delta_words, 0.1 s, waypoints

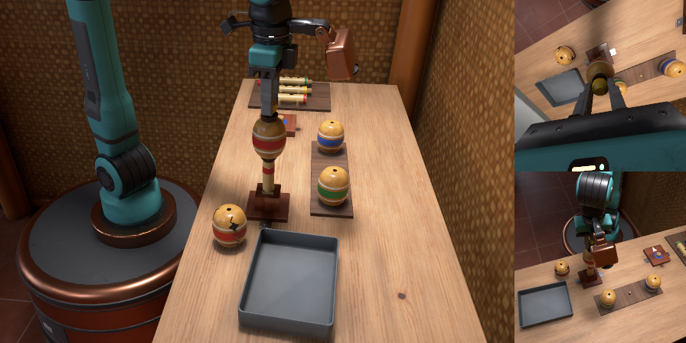R 23 370 761, 0 100 0, 29 0 96, 27. Camera 616, 0 56 83, 100 0 0

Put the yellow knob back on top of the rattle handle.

R down 1 cw 57 close 27
